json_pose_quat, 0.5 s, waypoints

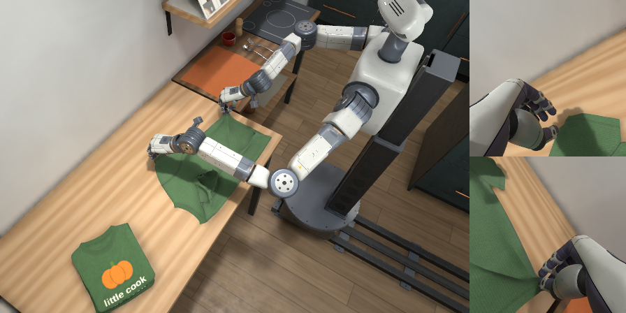R 542 247 856, 15 1 -99, 86 50 13, 0, tips 15 39 125, 21 53 126, 2 48 125, -13 47 122, -28 49 109. L 610 592 897, 20 0 -98, -96 -20 -20, 14, tips 14 -32 124, 23 -62 127, 4 -61 126, -13 -63 122, -29 -64 110. Base. Camera 71 1080 1917, 24 -51 -83, -85 -52 7
{"right": {"position": [0.542, 0.247, 0.856], "rotation": [0.061, 0.499, 0.863, 0.043], "gripper": 0.000, "thumb": [0.015, 0.039, 0.125], "index": [0.021, 0.053, 0.126], "middle": [0.002, 0.048, 0.125], "ring": [-0.013, 0.047, 0.122], "little": [-0.028, 0.049, 0.109]}, "left": {"position": [0.610, 0.592, 0.897], "rotation": [0.064, -0.771, 0.629, -0.078], "gripper": 0.014, "thumb": [0.014, -0.032, 0.124], "index": [0.023, -0.062, 0.127], "middle": [0.004, -0.061, 0.126], "ring": [-0.013, -0.063, 0.122], "little": [-0.029, -0.064, 0.110]}, "base": [0.000, 0.000, 0.000]}

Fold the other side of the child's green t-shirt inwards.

{"right": {"thumb": [0.019, 0.072, 0.109], "index": [0.019, 0.035, 0.118], "middle": [0.005, 0.039, 0.120], "little": [-0.027, 0.049, 0.109]}, "left": {"position": [0.624, 0.583, 0.851], "rotation": [0.030, -0.761, 0.647, -0.039], "gripper": 0.038, "thumb": [0.015, -0.020, 0.124], "index": [0.022, -0.073, 0.126], "middle": [0.004, -0.073, 0.126], "ring": [-0.013, -0.073, 0.122], "little": [-0.028, -0.075, 0.109]}}
